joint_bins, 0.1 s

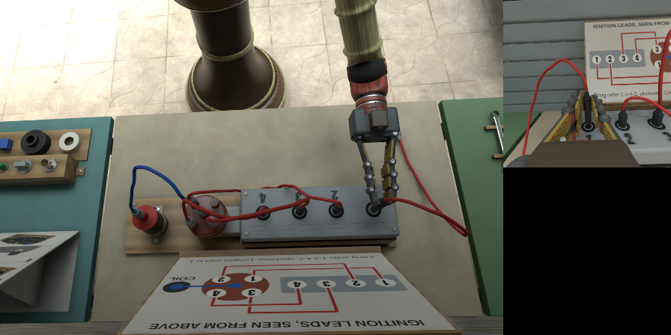R joints -18 64 33 52 41 -59 -20, 943 128 184, 95 -29 -10, -29 -96 0, 17. Torso joints 438. Camera 1055 -133 882, -34 4 -94, 31 95 -7

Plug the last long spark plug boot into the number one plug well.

128 129 128 127 127 127 130 0 128
